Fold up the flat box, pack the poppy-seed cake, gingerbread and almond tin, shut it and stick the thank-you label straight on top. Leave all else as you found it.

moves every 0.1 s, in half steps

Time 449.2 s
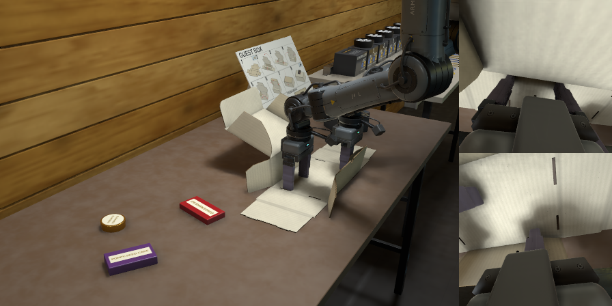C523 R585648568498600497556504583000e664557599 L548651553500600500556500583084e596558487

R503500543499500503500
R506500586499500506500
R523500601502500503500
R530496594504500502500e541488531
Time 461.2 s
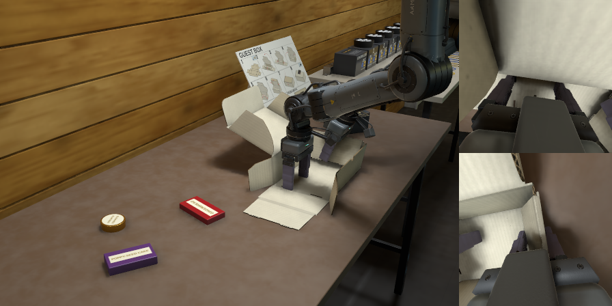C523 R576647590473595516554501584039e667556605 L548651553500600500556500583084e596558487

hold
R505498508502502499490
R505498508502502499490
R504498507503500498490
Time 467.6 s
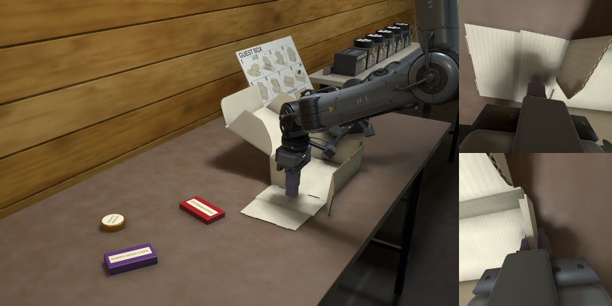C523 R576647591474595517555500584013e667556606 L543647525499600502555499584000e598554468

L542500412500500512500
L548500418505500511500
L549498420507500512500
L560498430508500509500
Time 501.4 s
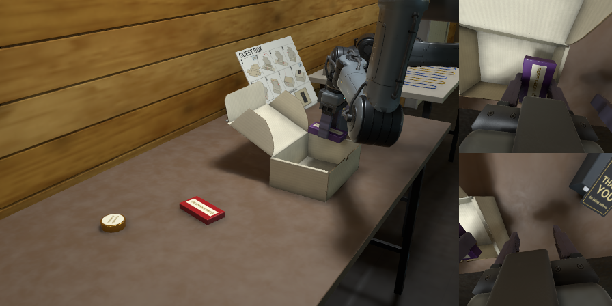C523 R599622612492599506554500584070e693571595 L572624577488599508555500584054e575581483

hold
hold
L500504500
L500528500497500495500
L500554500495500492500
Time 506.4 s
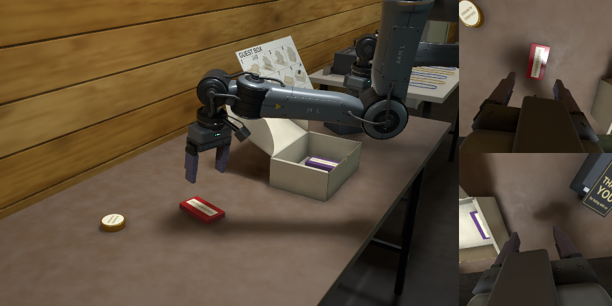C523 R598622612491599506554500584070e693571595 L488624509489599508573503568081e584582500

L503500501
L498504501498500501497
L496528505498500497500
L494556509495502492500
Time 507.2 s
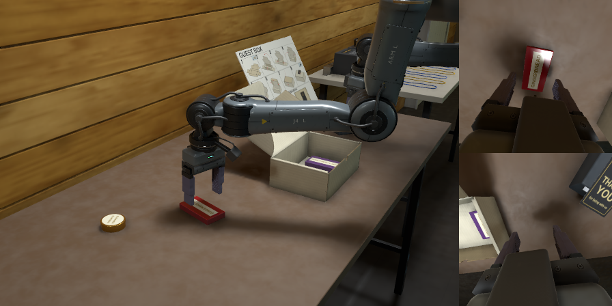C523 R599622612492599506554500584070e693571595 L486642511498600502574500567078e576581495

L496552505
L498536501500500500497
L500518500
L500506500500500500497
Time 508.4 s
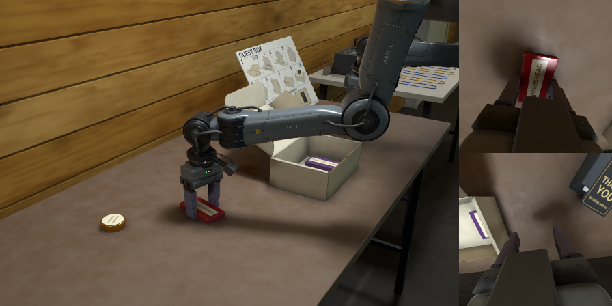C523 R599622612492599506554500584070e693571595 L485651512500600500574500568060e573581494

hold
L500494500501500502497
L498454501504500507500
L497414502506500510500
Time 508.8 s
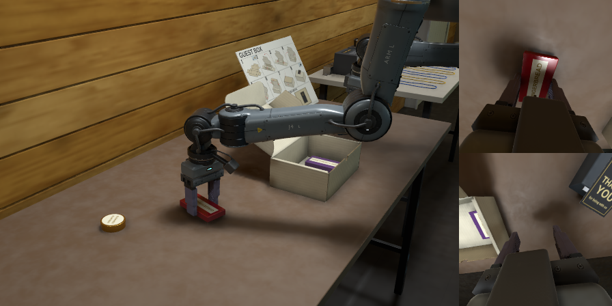C523 R599622612492599506554500584070e693571595 L485647512498600502574500568057e575581495

L497396502507500512500
L505400504507500512500
L536426516505498508500
L571456527505494504500
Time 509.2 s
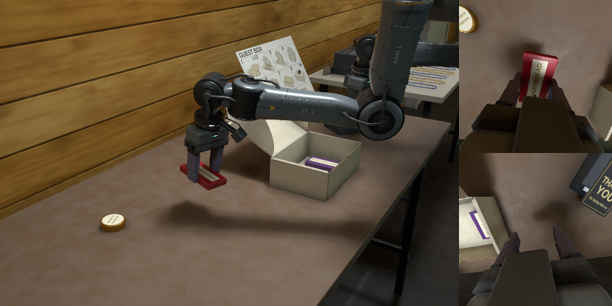C523 R598622612491599506554500584070e693571595 L488626514489599507573503568057e583582498

L593482532503492501500
L598498533502492499500
L599502535502490499500
L599500535502490499500
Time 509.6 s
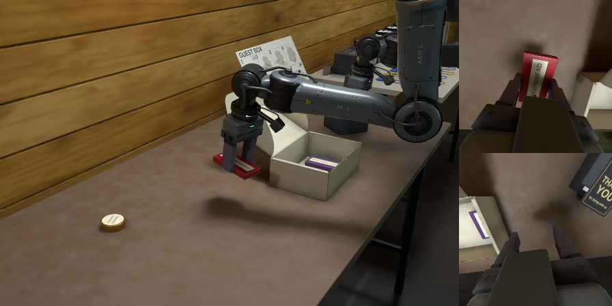C523 R599622612492599506554500584070e693571595 L509624521488599508568503573057e602580492

L599500535502492499500
L597500538502492499500
L592500549502492499500
L584500559502490499500
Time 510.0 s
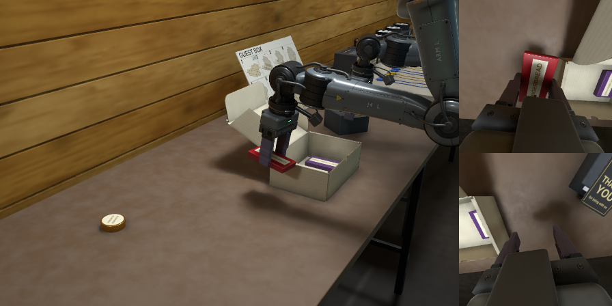C523 R599622612492599506554500584070e693571595 L531623531488599508563502577057e611576474

L581502565502490499500
L579502571502490499500
L578502572503490498500
L570500567502490496500
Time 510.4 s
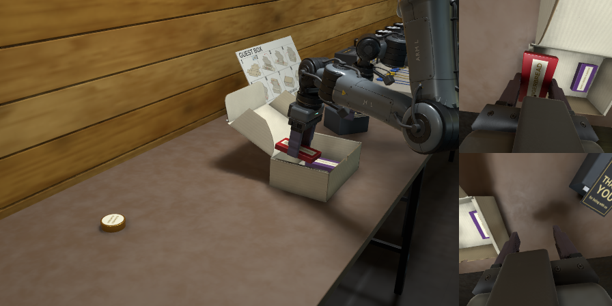C523 R599622612492599506554500584070e693571595 L549624545488599508557501582057e594575459

L544500541501494497500
hold
hold
hold
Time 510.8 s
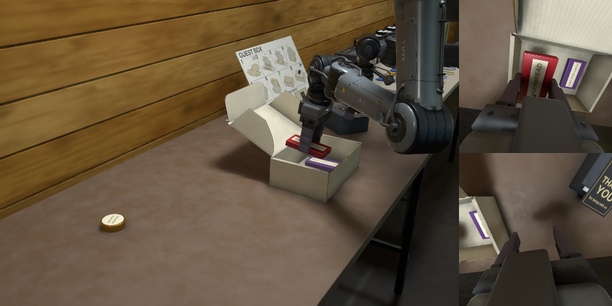C523 R599622612492599506554500584070e693571595 L555624550488599508554500584057e588576460

hold
hold
L497500499
hold
L498500501
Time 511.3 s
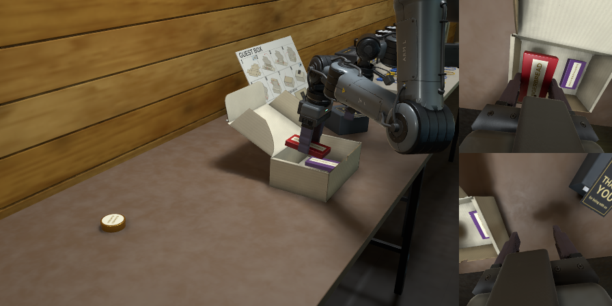C523 R599622612492599506554500584070e693571595 L554624551489599508555500584057e589576460

hold
hold
hold
L500528500498500497500
L500556500495500492500
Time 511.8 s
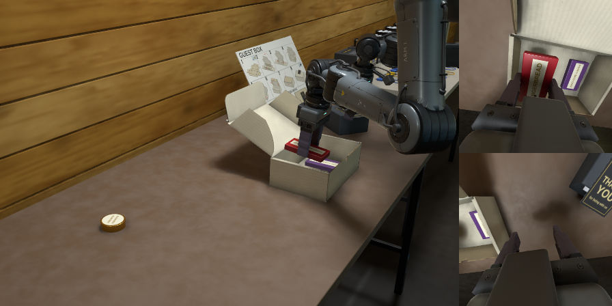C523 R598622612492599506554500584070e693571595 L554628550491599506555500584057e590576461

L501566502494500490500
L501564502494500490500
L500564500494500490500
L500562500493500493500
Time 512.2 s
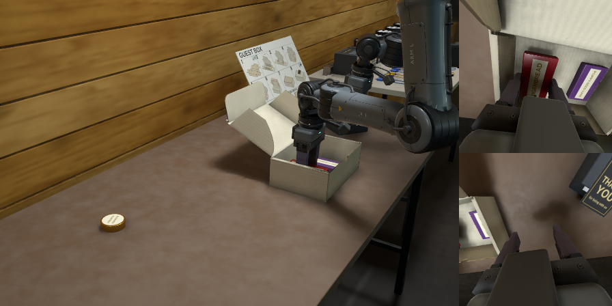C523 R599622612492599506554500584070e693571596 L554643551499600501554500584057e596578469

L500552500497500495500
L499538498499500498508
L500522500
hold
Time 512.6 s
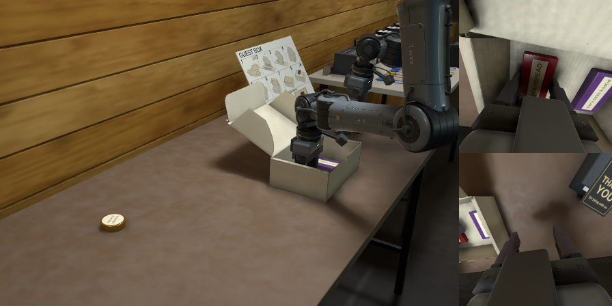C523 R599622612492599506554500584070e693571595 L554650551500600500555500584065e597579472

hold
hold
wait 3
L502500499
hold
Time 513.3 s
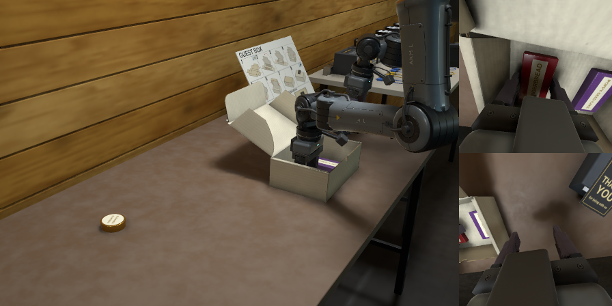C523 R599622612492599506554500584070e693571595 L554650551500600500554500584065e597579472

hold
hold
L498454501504500507500
L496406500507500512500
L493392497508500514500
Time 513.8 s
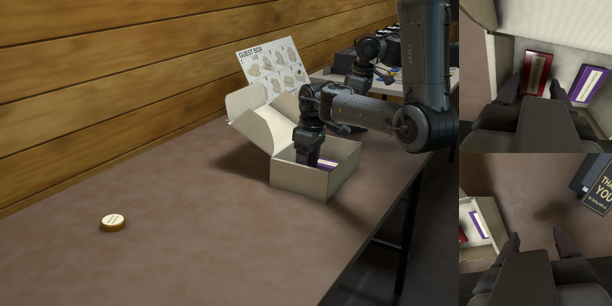C523 R599622612492599506554500584070e693571595 L554640551495600503554500584065e594578467

L489400493507500512515
L466430472505500508500
L439464448e564492498
L427488432501500502500e592496527
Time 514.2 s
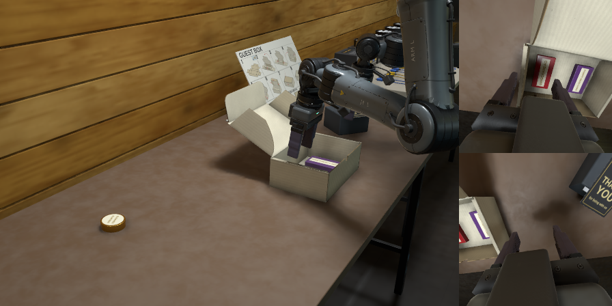C523 R598622612491599506554500584070e693571595 L546624545488599507554500584080e597575462

L424498427e585500549
L421500427e563504567
L417500427e536508581
L413502432e505514584
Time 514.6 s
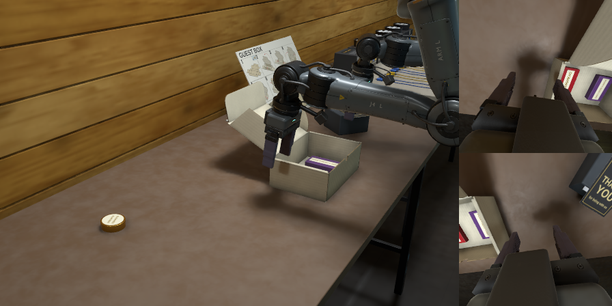C523 R599622612492599506554500584070e693571595 L529624528488599508554499584080e613576477

L411502437
L409500441
L409500441
L409500441
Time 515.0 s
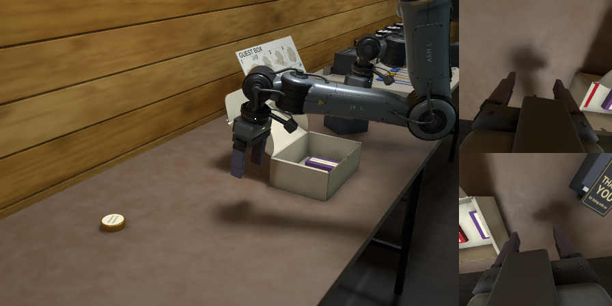C523 R599622612491599506554500584070e693571595 L509624515488599508555499584080e604580494

L408500439
L408500439
L409500441
L409500441
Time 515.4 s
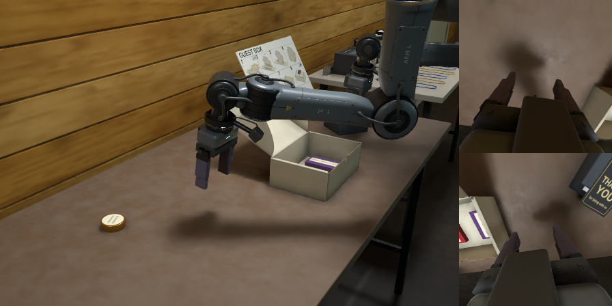C523 R599622612491599506554500584070e693571595 L489624502488599508554499584080e586582500

L409500441
L411500440
L411500440
L411500440
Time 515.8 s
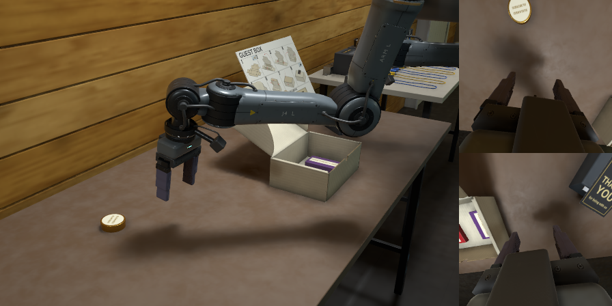C523 R599622612491599506554500584070e693571595 L469625488488599508555499584080e565579498

L418500445
L451498467
L485500491
hold
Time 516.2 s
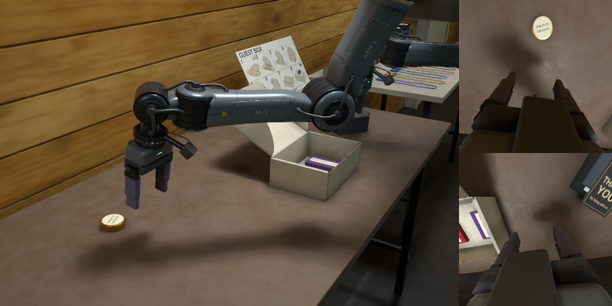C523 R598622612491599506554500584070e693571595 L458624480488599508555500584080e553575494

hold
L500498500 B501500500
B510500500
B525499500
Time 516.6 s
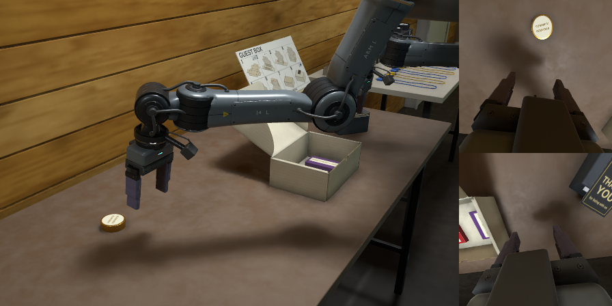C523 R598622612492600506554500584070e691571596 L457625481488599508554500584080e552575495

B539499500
B546499500
B544499500
B534499500
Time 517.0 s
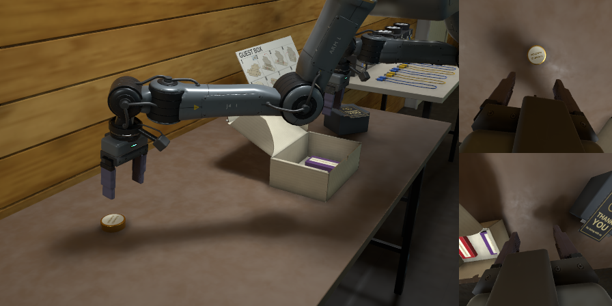C523 R581622623491599506554500584070e676571606 L441624492488599508554500584080e537575505

B518499500
hold
hold
hold
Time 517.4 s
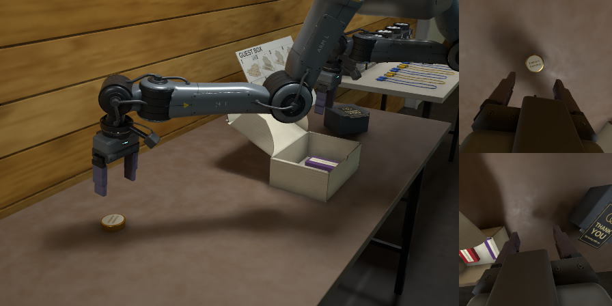C523 R578622626492599506554500584070e672571609 L438625494488599508554500584080e533575508

hold
hold
hold
L500506500499500498497
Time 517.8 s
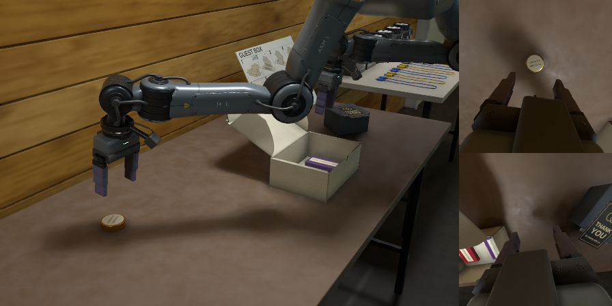C523 R578622626492599506554500584070e672571609 L438624494488599508554500584080e533575508

L492528503497500495500
L485552507495500492500
L485564507494500490500
L487568506494500490500
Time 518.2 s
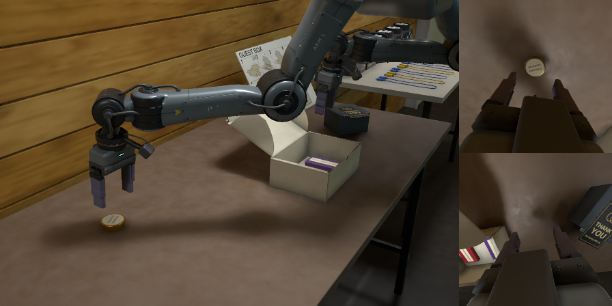C523 R578622626491599506554500584070e672571609 L435634495494600504554499584077e528573504

L487568506492500491500
L489564505493500493497
L495550503
L500536500500500500497
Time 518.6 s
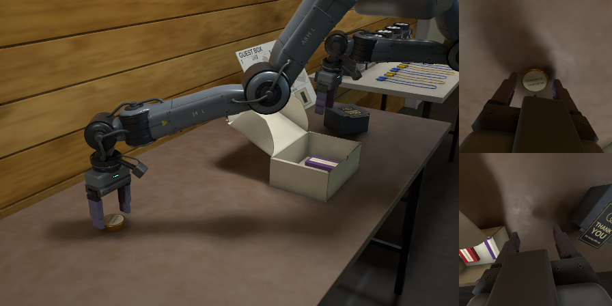C523 R578622626491599506554500584070e672571609 L433648497500600500554500584074e520569502

L502520499
L500506500500500500497
hold
L498500501500500500497
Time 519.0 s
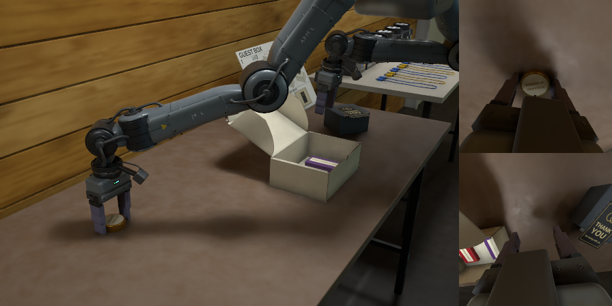C523 R578622626492599506554500584070e672571609 L433651496500600500554500584068e519568502

hold
L500498500500500500497
hold
L501500502500500500497
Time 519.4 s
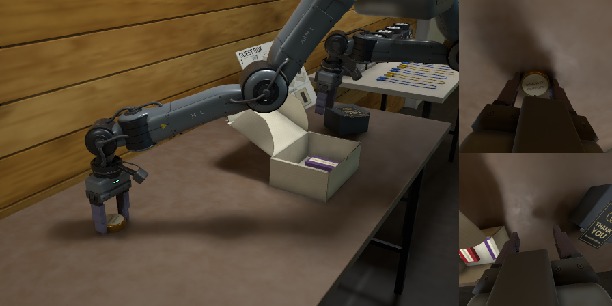C523 R578622626492599506554500584070e672571609 L433651496500600500554500584062e519568502

hold
L500500500500500500497
hold
L500500500500500500497
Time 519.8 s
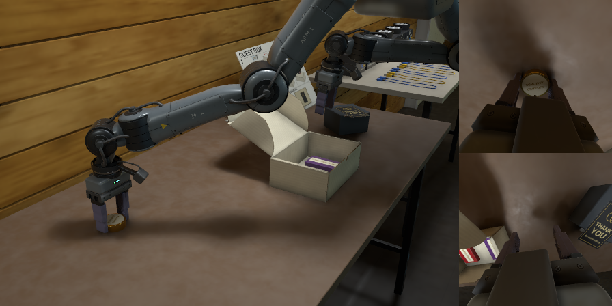C523 R578622626492599506554500584070e672571609 L433651497500600500554500584057e519568502

L498478501502500503500
L497440502505500508500
L498414501506500510500
L498406501507500512500
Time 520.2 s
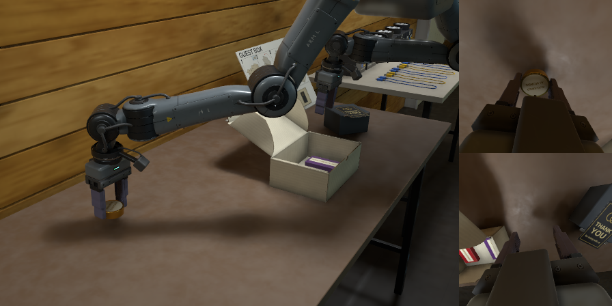C523 R578622626492599506554500584070e672571609 L433639497495600503554500584057e525572504

L507416493506500510500
L527436483507500507500
L531460481505500504500
L517484489
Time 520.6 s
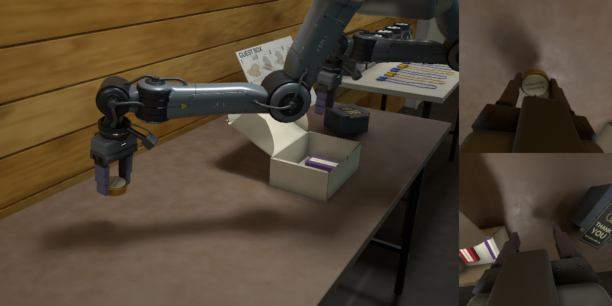C523 R578622626492599506554500584070e672571609 L437625494488599508554500584057e532575507

hold
hold
hold
B495500500
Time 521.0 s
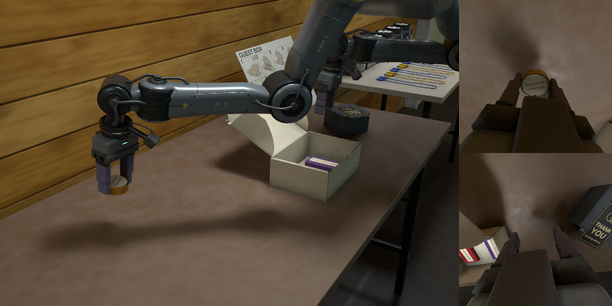C523 R578622626492599506554500584070e672571609 L437624494489599508554500584057e532575507

B483501500
B468501500
B457501500
B454501501
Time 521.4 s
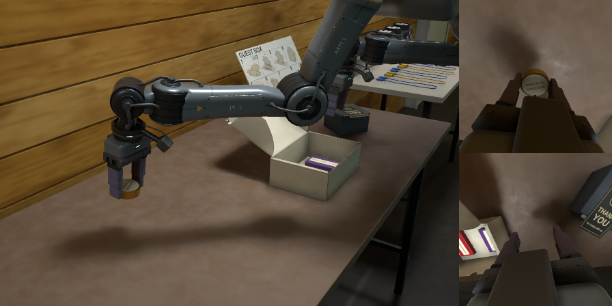C523 R588622619492599506554500584070e683571602 L448624487489599508554500584057e543575500

B460501501
B473501500
B489501500
hold
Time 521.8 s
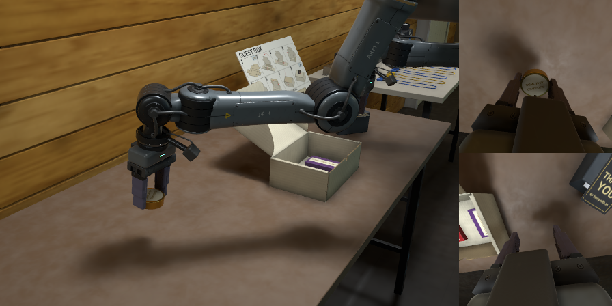C523 R600622611492599506554500584070e693571595 L459625479489599508554500584057e553575493

hold
hold
hold
hold
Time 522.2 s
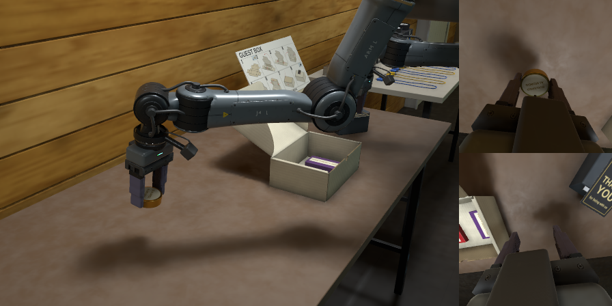C523 R599622612492599506554500584070e693571595 L458624480489599508554500584057e553575493

hold
L536500524498514501500
L573500549497528502500
L589502560497532502500
